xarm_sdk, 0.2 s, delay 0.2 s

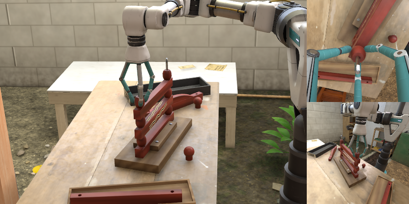R 570 -99 967, 0 0 -100, -94 35 0, 33, tips 0 -23 200, 20 11 200, -20 11 200. Base. Camera 494 1457 1612, 2 -92 -39, -100 0 -4
arm.set_servo_cartesian([570.0, -98.7, 967.0, -179.9, 0.0, -110.7])
arm.set_gripper_position(159)
arm.move_thumb(0.0, -22.7, 200.3)
arm.move_index(19.7, 11.4, 200.2)
arm.move_middle(-19.7, 11.4, 200.4)
base.move(0.0, 0.0, 0.0)

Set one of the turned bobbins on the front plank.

arm.set_servo_cartesian([570.0, -98.6, 966.6, -179.9, 0.0, -110.7])
arm.set_gripper_position(69)
arm.move_thumb(0.0, 7.2, 188.5)
arm.move_index(-13.7, -7.7, 183.6)
arm.move_middle(16.3, -10.4, 182.4)
base.move(-0.1, 0.0, 0.0)
